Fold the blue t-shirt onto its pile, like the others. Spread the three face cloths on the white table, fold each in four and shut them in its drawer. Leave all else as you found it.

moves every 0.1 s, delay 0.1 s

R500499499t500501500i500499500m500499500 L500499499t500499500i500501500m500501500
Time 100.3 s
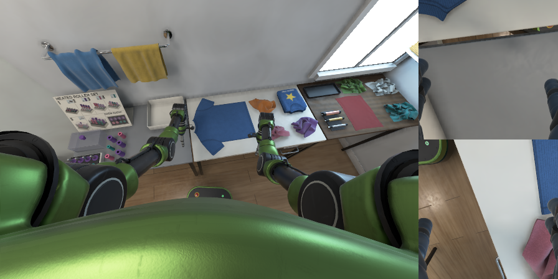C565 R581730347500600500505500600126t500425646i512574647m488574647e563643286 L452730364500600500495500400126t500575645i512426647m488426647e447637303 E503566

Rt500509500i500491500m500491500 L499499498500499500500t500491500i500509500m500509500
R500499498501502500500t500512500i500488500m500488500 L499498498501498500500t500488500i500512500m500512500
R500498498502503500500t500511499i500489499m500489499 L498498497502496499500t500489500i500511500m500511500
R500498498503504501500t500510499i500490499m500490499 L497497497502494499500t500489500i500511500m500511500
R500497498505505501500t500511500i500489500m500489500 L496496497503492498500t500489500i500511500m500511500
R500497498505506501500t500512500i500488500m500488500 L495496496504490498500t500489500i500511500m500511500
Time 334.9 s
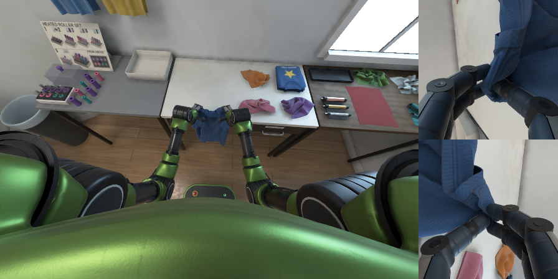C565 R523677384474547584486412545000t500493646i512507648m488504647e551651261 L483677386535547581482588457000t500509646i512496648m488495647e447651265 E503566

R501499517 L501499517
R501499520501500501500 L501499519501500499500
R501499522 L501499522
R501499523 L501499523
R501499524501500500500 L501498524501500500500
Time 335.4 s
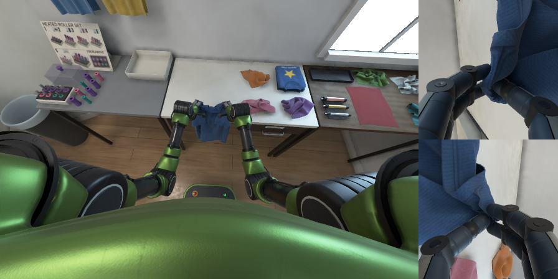C565 R523677392474546585487411544000t500493646i512507648m488504647e550649268 L483677394535546582482589458000t500509646i512496648m488495647e448650272 E503566

R501499524 L501499524
R501499524501500500500 L501499524501499500500
R502499524 L501499524
R502499524501500500500 L501499524501500500500
R502499524 L501499524
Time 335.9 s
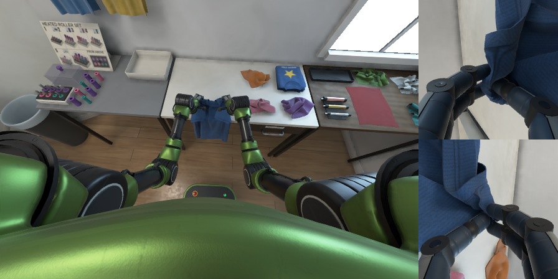C565 R523677403474545585487411543000t500493646i512507648m488504647e549646278 L484677405534545582483589459000t500509646i512496648m488495647e450647282 E503566

R501499524501500500500 L501499524501500500500
R501498523 L501498524
R501498523502500501500 L501498523501500499500
R501497524 L501497524502500499500
R501495525502500501500 L501495524503500499500
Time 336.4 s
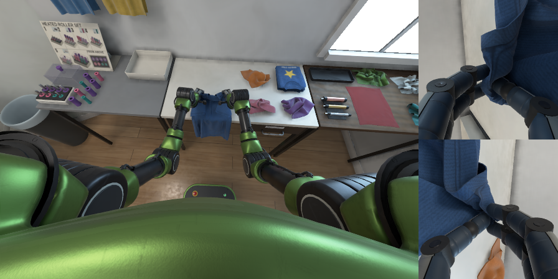C565 R524677415473544586487410542000t500493646i512507648m488504647e548642288 L484677417535544583483590460000t500509646i512496648m488495647e451642292 E503566

R501493525503500500500 L501493525503500499500
R502491525503500500500 L501491524502500499500
R502490523503500501500 L501490524502500499500
R502488521 L501488521503500499500
R501487518502500501500 L501487519503500499500
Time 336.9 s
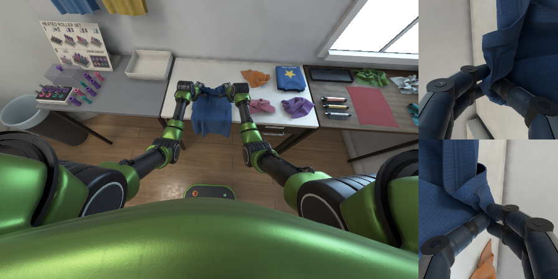C565 R525674426473540588488408538000t500493646i512507648m488504647e548636298 L485674428536540584484592463000t500509646i512496648m488495647e453637302 E503566

R501485516503500501500 L501486515503500499500
R500485513504500501500 L501485513503500499500
R500484511 L501483511503500499500
R500481510503500501500 L500481510503500499500
R501478509504500501500 L500479509503500499500
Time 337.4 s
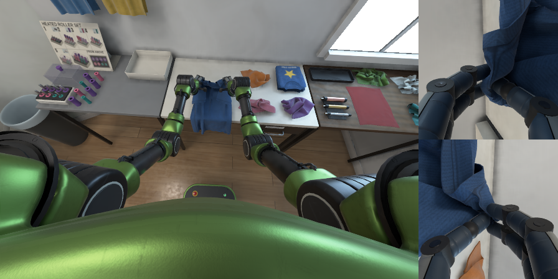C565 R525668434472536589490407534000t500493646i512507648m488504647e548632304 L485668436536536586486593467000t500509646i512496648m488495647e453633308 E503566

R501477508504500501500 L500477509503500498500
R501476507503500501500 L501476507503500498500
R500476506503500501500 L501476505503500499500
R500478504 L500478504503500499500
R500480502503500500500 L500479503
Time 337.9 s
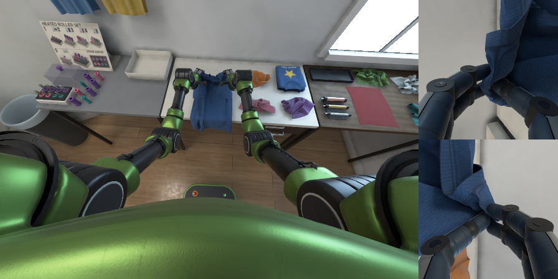C565 R525658438472531591491405530000t500493646i512507648m488504647e548630306 L485658440537531588488595471000t500509646i512496648m488495647e453631310 E503566

R500482501 L500482501502500499500
R500485500502500501500 L500484500
R500487500 L500488499
R500491499 L500491499501500500500
R500494499 L500494499
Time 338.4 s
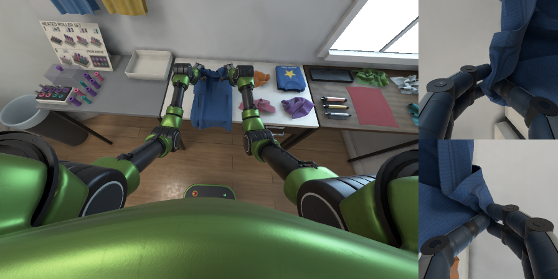C565 R525651439471528592492404527000t500493646i512507648m488504647e548630307 L485651441537528588489596474000t500509646i512496648m488495647e453630311 E503566

hold
hold
hold
hold
hold
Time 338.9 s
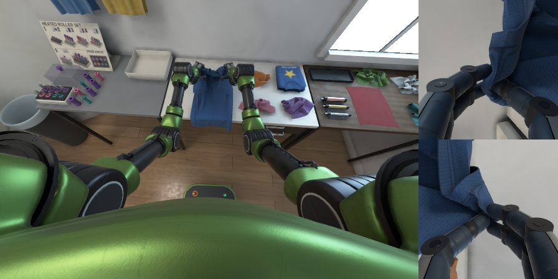C565 R525650439471528592492404527000t500493646i512507648m488504647e548629307 L485650441537528589489596474000t500509646i512496648m488495647e453630311 E503566

hold
hold
R500499498
L500499498 B501500500
R500499497 L500499497
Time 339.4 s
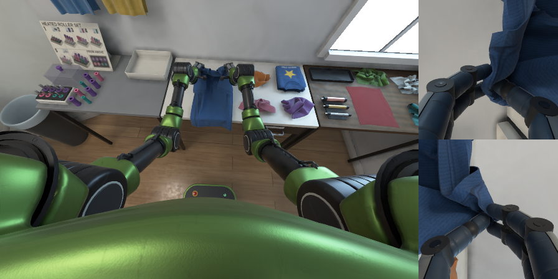C565 R525650439471528592492404527000t500493646i512507648m488504647e548629307 L485650441537528589489596474000t500509646i512496648m488495647e453630311 E503566

R500499497 L500499496 B502500500
R500500495 L500499496 B503500500
R500499495 L500499495 B504500500
R500500494 L500499495 B504500500
R500499494 L500499493 B505501500
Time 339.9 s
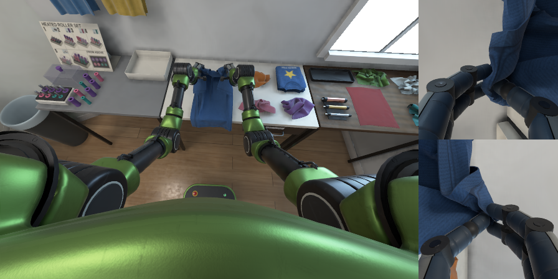C565 R525650438471528592492404527000t500493646i512507648m488504647e548630306 L485650440537528589489596474000t500509646i512496648m488495647e453631310 E503566

R500499493 L500499492 B505501500
R500498492 L500499492 B506500500
R500499491 L500499492 B507500500
R501499490 L501499491 B507501500
R500500490 L501499490 B508501500
